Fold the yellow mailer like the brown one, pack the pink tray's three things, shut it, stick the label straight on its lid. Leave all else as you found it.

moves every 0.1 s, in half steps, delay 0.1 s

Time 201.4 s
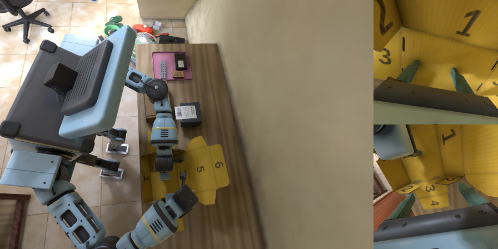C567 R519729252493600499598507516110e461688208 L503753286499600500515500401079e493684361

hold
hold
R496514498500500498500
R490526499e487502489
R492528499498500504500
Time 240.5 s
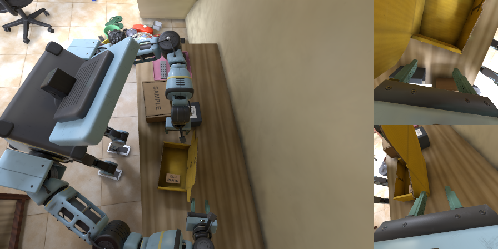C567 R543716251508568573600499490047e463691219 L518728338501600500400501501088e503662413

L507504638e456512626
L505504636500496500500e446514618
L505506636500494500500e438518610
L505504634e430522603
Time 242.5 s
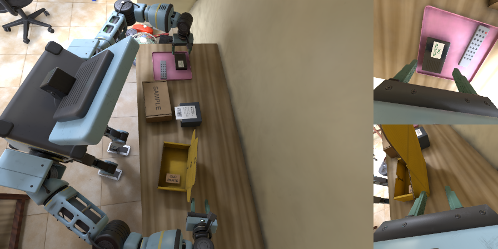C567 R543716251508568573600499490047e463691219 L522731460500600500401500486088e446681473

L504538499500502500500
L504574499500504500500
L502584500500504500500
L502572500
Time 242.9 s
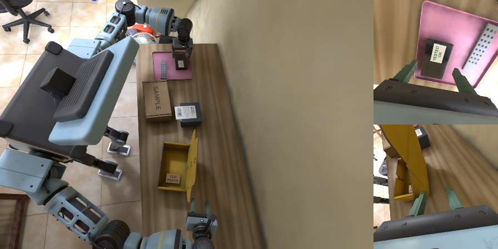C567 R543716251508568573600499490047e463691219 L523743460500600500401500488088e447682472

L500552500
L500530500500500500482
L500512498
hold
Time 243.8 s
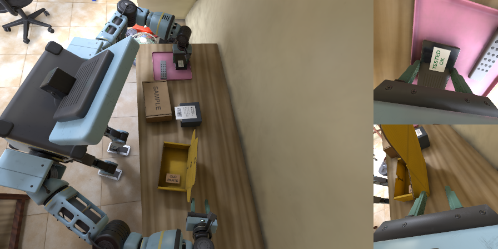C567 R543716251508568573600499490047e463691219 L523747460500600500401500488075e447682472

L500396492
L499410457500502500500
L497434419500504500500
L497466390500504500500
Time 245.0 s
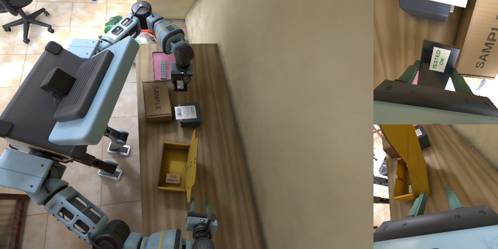C567 R543716251508568573600499490047e463691219 L521726397500600500400500496075e476672457

L496502368e581480421
L496502368498504500500e577482412
L496502370498506500500e571482403
L496504370500506500500e566486391
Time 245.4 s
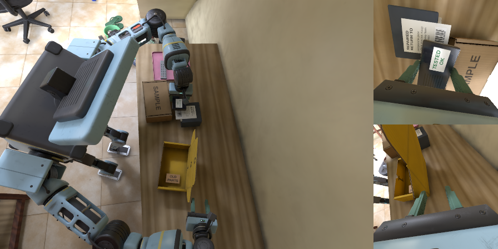C567 R543715251508568573600499490047e463691219 L520727368500600500400500500075e494668437

L496500370500504498500e557490387
L495500366498504498500e548492383
L494502368498506500500e538496383
L494502370500506500500e529498377
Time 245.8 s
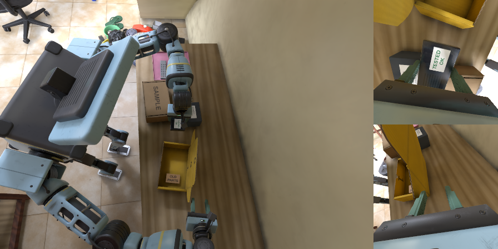C567 R543716251508568573600499490047e463691219 L518728340500600501400500503075e505666412

L494498370500504498500e518500377
L492502369500504498500e508502376
L493502375498504500500e498504378
L496500395498504500500
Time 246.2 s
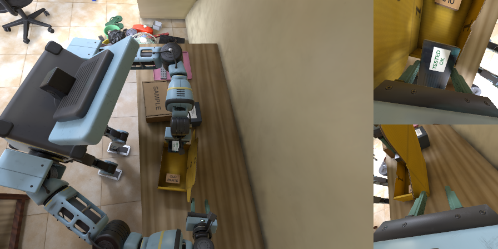C567 R543716251508568573600499490047e463691219 L517728311500600501400500507075e507666384

L500500422500504498500
L501498459
hold
hold
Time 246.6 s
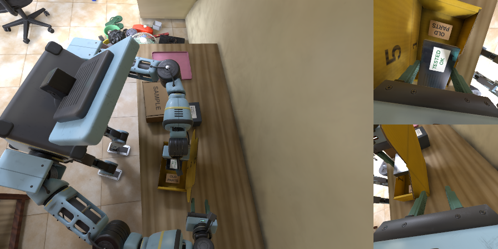C567 R543716251508568573600499490047e463691219 L516728297501600501400501509075e505667373

hold
hold
hold
L502516502
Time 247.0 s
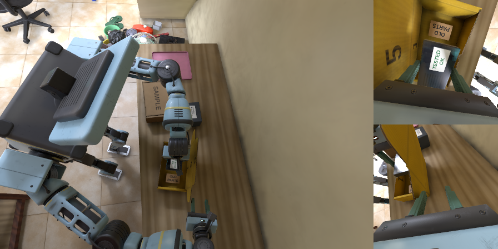C567 R543716251508568573600499490047e463691219 L516728297501600500400501509075e505667373

L505536503
L507554503
L505562503e504532499
L503566503e502530502
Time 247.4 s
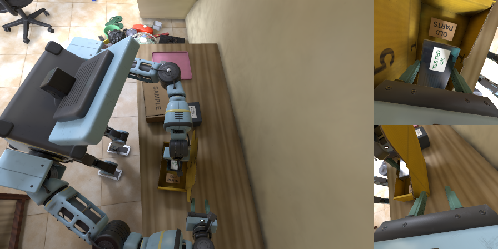C567 R543716251508568573600499490047e463691219 L517739298501600501400501509075e506673373

L500558502e502528498
L500548500e500522498
L500538500
L502526500
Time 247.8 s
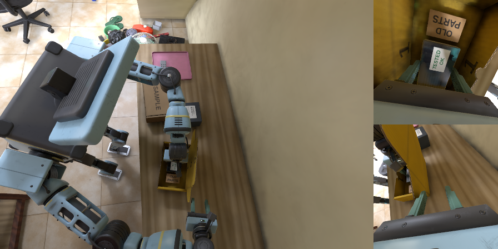C567 R543715251508568573600499490047e463690219 L517750298501600500400501509075e506679373

L500520500500500500511
L500510498
hold
L500500500
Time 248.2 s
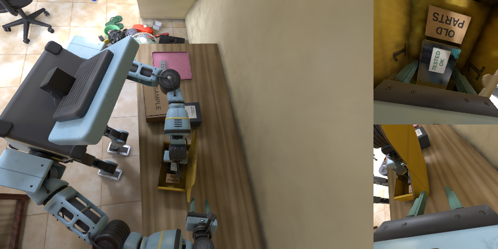C567 R543716251508568573600499490047e463691219 L517753298501600501400501509086e506680372

hold
hold
hold
L498470500
L496436501
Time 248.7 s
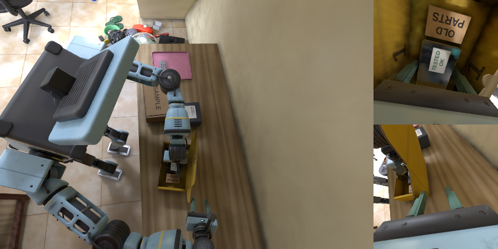C567 R543716251508568573600499490047e463691219 L517752298501600501400501509086e506679373

L493404506e501448512
L490396519500498502500e500438527
L486416558e506446564
L483450602500496500477e506464605
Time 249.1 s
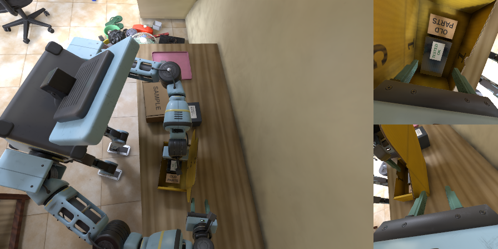C567 R543716251508568573600499490047e463691219 L516732301501600500400501508086e506667380

L483482629500494500500e503486628
L483498637500494502500e493492637
L481506639500494502500
L481506641500494500500
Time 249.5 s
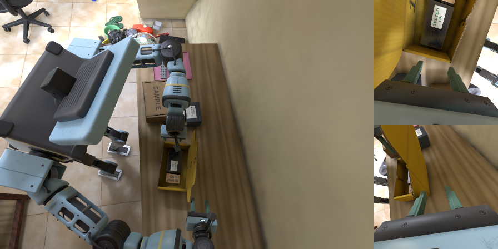C567 R543715251508568573600499490047e463691219 L512728328501600500400501504063e505665409

L481510641502494502500
L481508639502494502500e444512631
L482508641502494502500e430508628
L481506637500494502500
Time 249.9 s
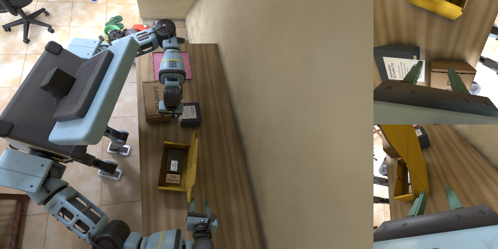C567 R543716251508568573600499490047e463691219 L508729359501600500400501500063e493667438

L481508639
L483508639502496500500
L483508639502494500500
L481508639502494502500
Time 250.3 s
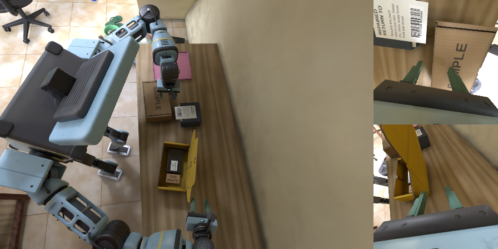C567 R543716251508568573600499490047e463691219 L504730389501600500400501496063e470675462

L481508639500494502500
L483506639500494500500
L483506639502494500500
L484506632502494500500e392534519
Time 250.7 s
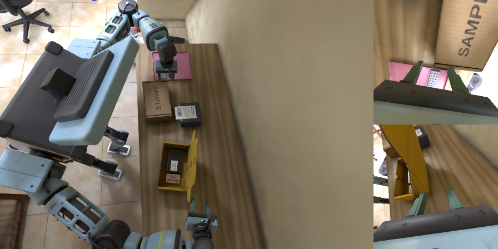C567 R543716251508568573600499490047e463691219 L500732419501600499400501491063e442682474

L485506612e418532510
L489504582502496502500
L496502546
hold
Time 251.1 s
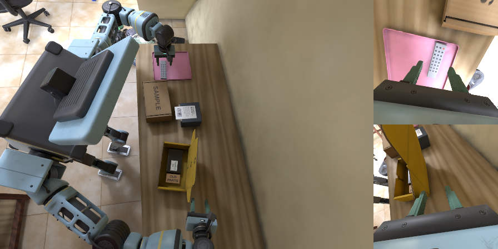C567 R543715251508568573600499490047e463691219 L497733440500600500401500488063e429687475

hold
hold
L497538505500506500500
L494574510500510500500
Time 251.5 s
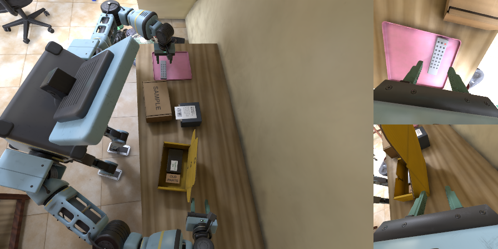C567 R543716251508568573600499490047e463691219 L497733441500600501401500489063e428687475

L496584509
L499572504500504498500e496506499
L500550500
L500528500500500500472
